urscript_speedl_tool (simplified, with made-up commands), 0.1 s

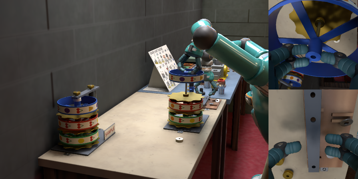R 413 547 2025, 0 100 0, 95 0 -32, 37, tips 0 -28 130, 12 27 131, -12 26 131. L 239 339 1645, -36 92 -17, 68 14 -72, 17, tips 0 19 130, 12 -16 132, -12 -14 131. Base. Camera 597, 0 24 97, 100 1 0

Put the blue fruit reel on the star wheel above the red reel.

right: speedl(in_tool([0.000, 0.000, 0.000, 0.00, 0.00, 0.00]), a=5)
right: rq_move(181)
right: set_thumb([0.000, 0.000, 0.000])
right: set_index([0.000, 0.000, 0.000])
right: set_middle([0.000, 0.000, 0.000])
left: speedl(in_tool([0.015, 0.009, 0.013, 0.00, 0.00, 0.00]), a=5)
left: rq_move(252)
left: set_thumb([0.000, 0.000, 0.000])
left: set_index([0.000, 0.000, 0.000])
left: set_middle([0.000, 0.000, 0.000])
set_base([0.000, 0.000, 0.00])
